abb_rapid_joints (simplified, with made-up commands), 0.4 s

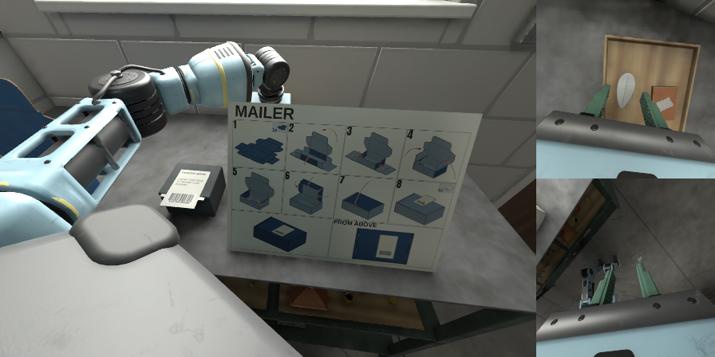R joints 125 71 -63 124 112 -115 59, 365 -337 214, 0 1 -100, 0 -100 -1, 38. L joints 121 44 -90 67 75 -82 58, 675 409 68, 25 18 -95, 56 -83 -1, 54. Torso joints 380. Base. Head 37 44. Camera 189 50 426, 57 43 -70, 61 -80 0
T_ROB_R: MoveAbsJ [125.3,70.6,-62.8,124.1,112.3,-115.4,59.1], v10, fine, tool0;
T_ROB_R: g_MoveTo 38.3;
T_ROB_L: MoveAbsJ [120.7,44.3,-90.3,67.2,75.3,-82.0,57.6], v10, fine, tool0;
T_ROB_L: g_MoveTo 53.6;
Set_torso [379.9];
Set_base [0.0,0.0,0.0];
Set_head [37.3,44.3];

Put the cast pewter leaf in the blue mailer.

T_ROB_L: MoveAbsJ [116.2,43.5,-90.2,65.1,73.5,-77.8,57.6], v150, fine, tool0;
Set_base [0.0,0.1,0.0];
